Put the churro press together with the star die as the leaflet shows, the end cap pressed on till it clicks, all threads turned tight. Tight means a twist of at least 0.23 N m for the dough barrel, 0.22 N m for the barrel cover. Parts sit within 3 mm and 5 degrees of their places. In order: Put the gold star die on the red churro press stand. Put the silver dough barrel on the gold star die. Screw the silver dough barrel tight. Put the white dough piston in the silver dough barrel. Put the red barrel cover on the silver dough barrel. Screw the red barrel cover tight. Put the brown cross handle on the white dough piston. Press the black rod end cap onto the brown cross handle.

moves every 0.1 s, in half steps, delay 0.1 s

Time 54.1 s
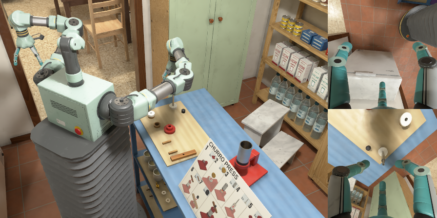C539 R513760628500600499440500580067t500459647i536521646m464521647e520707558 L311723635500600500586500448142t500582647i571459647m429459647e379678637

hold
hold
hold
hold
R501498496
R503498493
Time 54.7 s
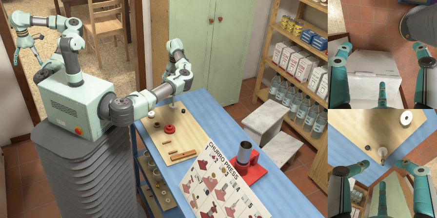C539 R513761629500600500440500580067t500458647i536521646m464521647e519708558 L311723635500600500585500448142t500582647i571459647m429459647e379678637

R505498493
R503498493
hold
hold
R497518495t500503500i497499500m503498500
R493540495t500512500i490494500m510494500
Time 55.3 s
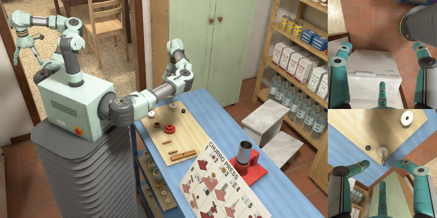C539 R513761628500600500440500580067t500459647i536521646m464521647e520708558 L312723634500600500585500448142t500582647i571459647m429459647e379678637

R492570493t500512500i490494500m510493500
R495586495t500512500i490494500m510493500
R497582496t500503499i497498499m504498499
R499564496t500512496i486492495m515492494
R501538496t500504500i496498500m504498500
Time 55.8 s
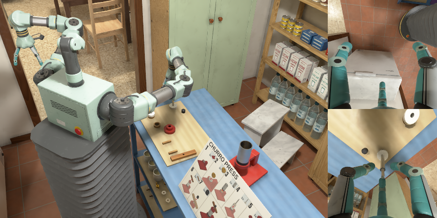C539 R512774628500600500440500580041t500472647i525514646m475514647e519717557 L312723635500600500585500448142t500582647i571459647m429459647e379678637

Ri498499501
Rt500502500i496498500m504498500
Rt500514494i483490491m517490491
Rt500499501i501501501m499501501
Rt500495502
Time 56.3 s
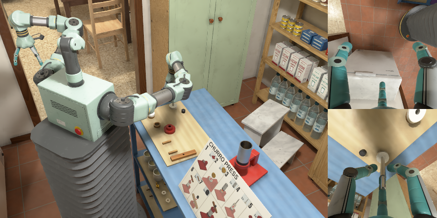C539 R512780628500600500440500580020t500481644i515509644m486509644e519720557 L311723634500600500585500448142t500582647i571459647m429459647e379678637

Rt500497502i502502502m498502502
Rt500512495i485491492m515491492
Rt500524488i472483481m528483481
Rt500501502i500500503m500500503
Rt500499501i500501501m500500501
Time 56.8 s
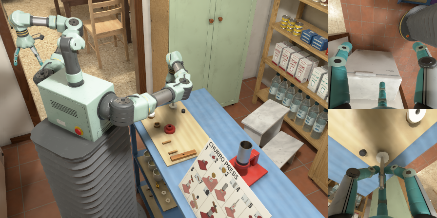C539 R512780628500600500440500580009t500486643i510506642m490505642e519720557 L311723635500600500585500448142t500582647i571459647m429459647e379678637

Rt500509496i488493493m512493493
Rt500520487i475486480m524486480
Rt500520487i475485480m525486479
R500486498i476486481m524486481
R499466496
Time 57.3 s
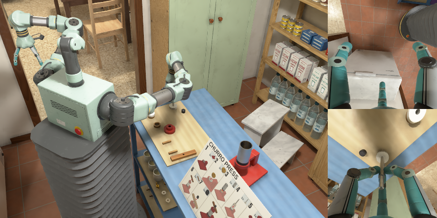C539 R512780628500600500440500580007t500487643i510506643m491505643e519720557 L312723635500600500585500448142t500582647i571459647m429459647e379678637

R505440487500496500500m523486482
R516414470500492500500
R532400446500486500500
R544398425500480500500
R552408407500476500500e561450428
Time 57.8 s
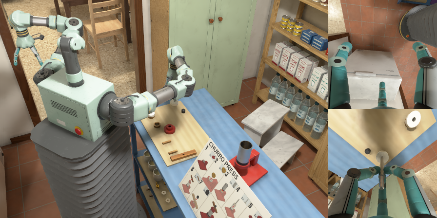C539 R514768624500600500437500578007t500487643i510506643m491505643e523713554 L311723635500600500585500448142t500582647i571459647m429459647e379678637

R558418398500474502500
R560426396500472502500
R563430393498470500500
R563434391498470500500
R565438388498470500500
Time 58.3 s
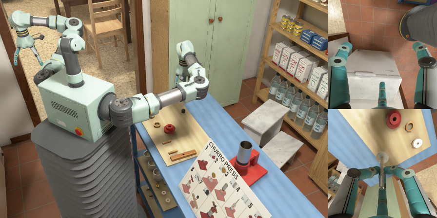C539 R525753607500600501425499567007t500487643i510506643m491505643e536703535 L312723634500600500585500448142t500582647i571459647m429459647e379678636

R565442388500472500500
R564446386500472500500
R566448386500472500500
R566450386498472500500
R566452386498472500500
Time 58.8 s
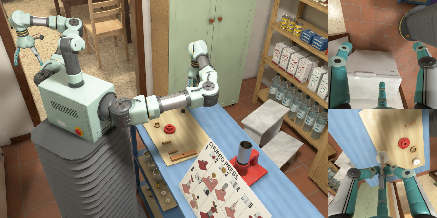C539 R540740582500600501412500548007t500487643i510506643m491505643e543695512 L312723634500600500585500448142t500582647i571459647m429459647e379678636

R566454386500470500500
R566456384500470500500
R566458384500470500500
R568460384500472498500
R568464384500472498500
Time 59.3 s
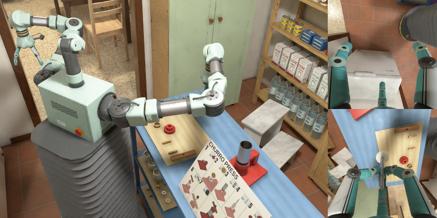C539 R554731558499600501404499528007t500487643i510506643m491505643e544690490 L312723634500600500585500448142t500582647i571459647m429459647e379678636

R568466384498472498500
R567468382498470500500
R567472382498470500500
R567476382500470500500
R567480382500470498500
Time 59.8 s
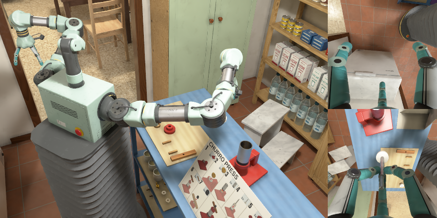C539 R567725536499600500400499510007t500487643i510506643m491505643e542689472 L312723634500600500585500448142t500582647i571459647m429459647e379678636

R567482382500470498500
R567488382498472498500
R566494384498476498500
R558500396498482498500
R546504415
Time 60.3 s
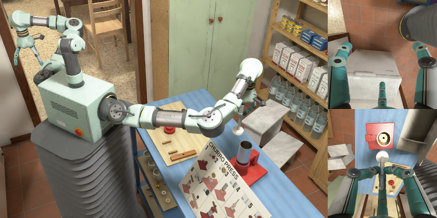C539 R582722511499600500401499489007t500487643i510506643m491505643e539691462 L312723634500600500585500448142t500582647i571459647m429459647e379678636

R529504443
hold
hold
R497494496
hold
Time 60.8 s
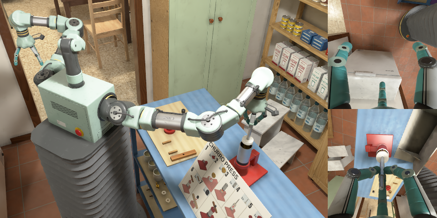C539 R591724498500600500401500483007t500487643i510506643m491505643e538692459 L312723634500600500585500448142t500582647i571459647m429459647e379678636

hold
R493506497502500498500
R491516498
R491526498502500498500
R494526499
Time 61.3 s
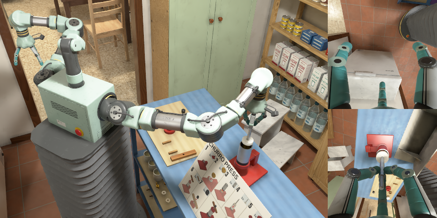C539 R590725497501600500401501483007t500487643i510506643m491505643e538693458 L312723634500600500585500448142t500582647i571459647m429459647e379678636

R496526499
R496528499
R496538499
R496548499
R496560499
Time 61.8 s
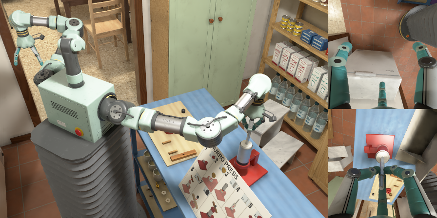C539 R590731497501600500401501483007t500487643i510506643m491505643e537697456 L312723634500600500585500448142t500582647i571459647m429459647e379678636

R496568499
R495570497
R496562499
R496548499
R496534499
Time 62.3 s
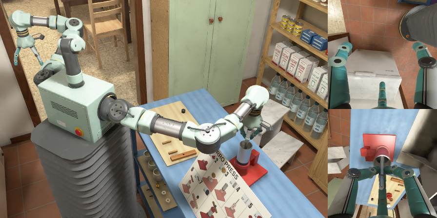C539 R590747497501600500401501483007t500487643i510506643m491505643e536702453 L312723634500600500585500448142t500582647i571459647m429459647e379678636

R496518499
hold
hold
hold
hold
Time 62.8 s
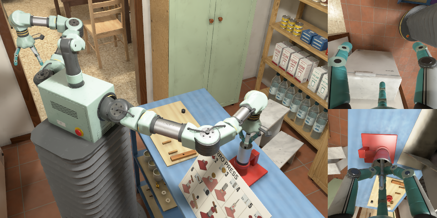C539 R590752497501600500401501483008t500487643i510506643m491505643e536704452 L312723634500600500585500448142t500582647i571459647m429459647e379678636

hold
Rt500514492i482489487m517489487
Rt500505497i493496496m506496496
Rt500499500i501500500m499500500
Rt500498500i502501500m499501500
R498498498500502500500t500497500i503502500m498502500
R498494498t500496500i503502500m497502500
R498476498t500485502i514508502m484509502
R498452498t500477503i521512503m476513503
R496418499500498498500t500471503i527515503m472516503
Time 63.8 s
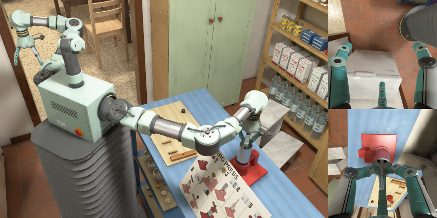C539 R590751497501600500401501484021t500479644i515509644m485509644e536703452 L312723634500600500585500448142t500582647i571459647m429459647e379678636

R493396504t500476501i524513501m477513501
R477400517500496500500i516509500e508464521
R458424535500492500500i508505500e504468518
R433460559500482500500
R412492578500472500500t500499500m498501500
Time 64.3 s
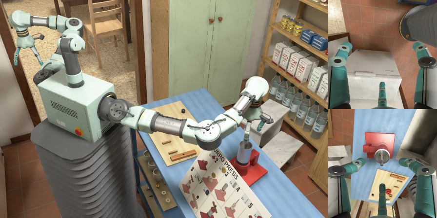C539 R588734500502600501402502482087t500448647i545526646m456526646e537698455 L312722634500600500585500448142t500582647i571459647m429459647e379678637

R398516589498464502500
R393528592498462502500
R393538594500462502500i501500500
R395542593500462502500
R395548593502460502500e513476540
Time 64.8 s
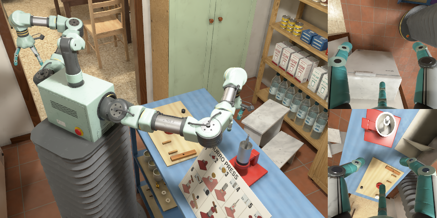C539 R569737518502600500408501460090t500447647i546526647m454527646e538697457 L312723634500600500585500448142t500582647i571459647m429459647e379678637

R396552591500460502500e517476550
R396554591502462502500e518478558
R398556591500462502500e521480571
R398560591502462502500e521482581
R400564588502460502500e520484594
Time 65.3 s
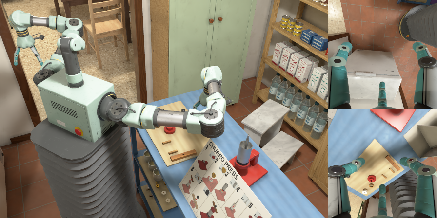C539 R548748537502600499423501436090t500447647i546526647m454527646e541693467 L312723634500600500585500448142t500582647i571459647m429459647e379678637

R400566588503460504500
R402568588502462502500
R404572588500462502500
R405576585500462502500
R407580583500460502500
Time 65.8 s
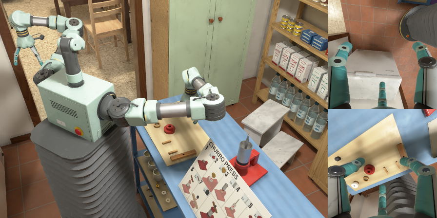C539 R528762555501600499444500417090t500447647i546526647m454527646e545691488 L312723634500600500585500448142t500582647i571459647m429459647e379678637

R410584578502462502500
R417590572502464502500
R428594564502470502500e482548610
R446588546502478502500e482544588
R465572528e484540561
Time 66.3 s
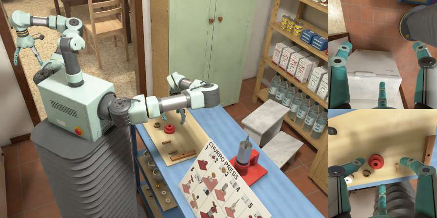C539 R512778570501600499466499406090t500447647i546526647m454527646e543698514 L312723634500600500585500448142t500582647i571459647m429459647e379678637

R482544512e494532528
Re495520513
hold
R500498498
hold
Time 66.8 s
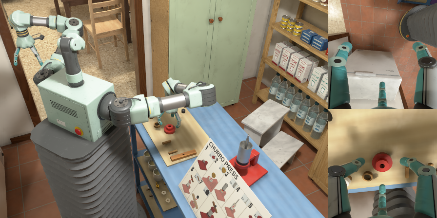C539 R506790576500600500473500404090t500447647i546526647m454527646e541704521 L312723634500600500585500448142t500582647i571459647m429459647e379678637

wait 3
R500498498
hold
hold
R496512499t500505500i495498500m505497500
R494528499
R493550497t500505500
R495562497i496498500m504498500
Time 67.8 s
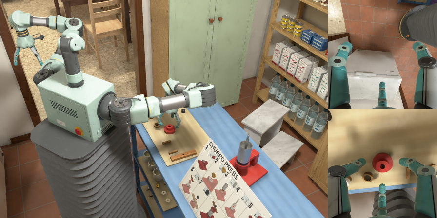C539 R506791576500600500473500404086t500449647i545526647m456526646e541705522 L312723634500600500585500448142t500582647i571459647m429459647e379678637

R497560496t500509499i489494499m511494499
R500548498t500503500i496498500m504498500
R500528498t500499500i501500500m498501500
hold
Ri504502500
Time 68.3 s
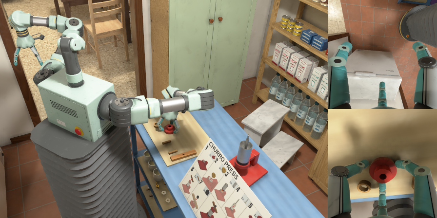C539 R505803576500600500473500404070t500456646i537522646m463521646e540712524 L312723634500600500585500448142t500582647i571459647m429459647e379678637

Rt500499500
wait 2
Rt500508500i493496500m507496500
Rt500503500i496498500m504498500
Rt500513498i484491497m516491497
Rt500505500i496498500m504498500
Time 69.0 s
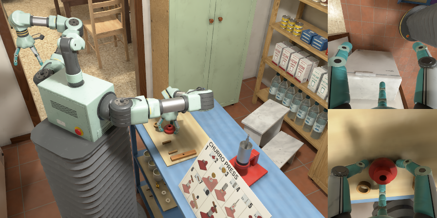C539 R505803576500600500473500404069t500458647i537521646m463521646e540712524 L312723634500600500585500448142t500582647i571459647m429459647e379678637

Ri501500500m499500500
Rt500507499i490494498m509495498
Rt500517495i477487492m523487492
Rt500524492i468482486m531482487
R499488496t500521493i472484488m528484489
R500470498t500519494i475486490m524486491
R506440489500496500500t500517495i478487492m522488492
